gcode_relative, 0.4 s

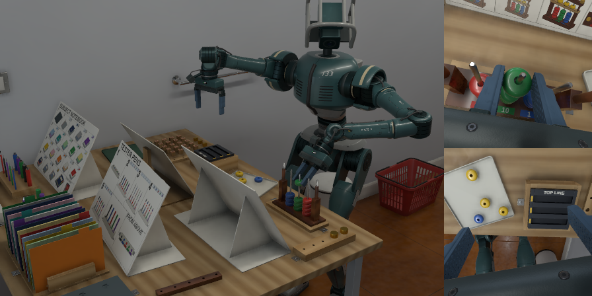R 544 -202 306, -1 0 -100, 0 -100 0, 110. L 558 232 137, 69 -19 -70, -26 -97 1, 32. Base. Camera 2068 1184 994, -70 -61 -38, -65 76 -1

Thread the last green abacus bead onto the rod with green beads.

T2 G91 G1 X0.6 Y-0.1 Z-43.2 A0.0 B0.0 C0.0 S41.8
